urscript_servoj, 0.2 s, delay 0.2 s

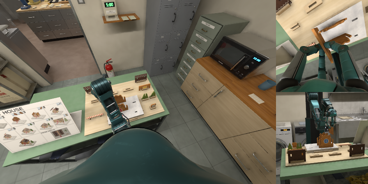R joints -29 28 132 11 -113 165, 440 207 211, 18 1 -98, -64 -76 -13, 3, tips 0 -6 153, 14 8 153, -7 4 152. Torso joints 664. Base. Camera 103 -1 730, 59 -1 -81, -2 -100 0
servoj([-0.5035, 0.4918, 2.3077, 0.1861, -1.9733, 2.8851])
rq_move(250)
set_thumb([0.000, -0.006, 0.153])
set_index([0.014, 0.008, 0.153])
set_middle([-0.007, 0.004, 0.152])
set_torso([0.664])
set_base([0.000, 0.000, 0.0000])

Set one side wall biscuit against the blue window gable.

servoj([-0.5080, 0.4397, 2.3072, 0.1460, -1.9359, 2.8911])
rq_move(255)
set_thumb([0.000, 0.004, 0.147])
set_index([0.002, 0.001, 0.146])
set_middle([0.004, -0.002, 0.145])
set_base([0.000, 0.000, 0.0005])
